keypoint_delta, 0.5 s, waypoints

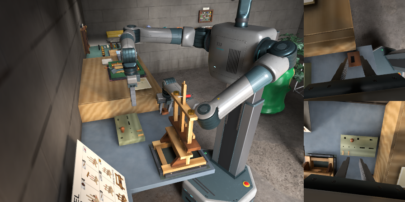R -115 553 947, 1 100 1, -18 -1 98, 38. L 63 739 1136, -9 93 36, 97 0 25, 47. Base. Camera 759, -1 50 86, 100 3 0

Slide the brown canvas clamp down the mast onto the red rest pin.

R437603464502500500493500498 L533456456497496502514494521 B500500500
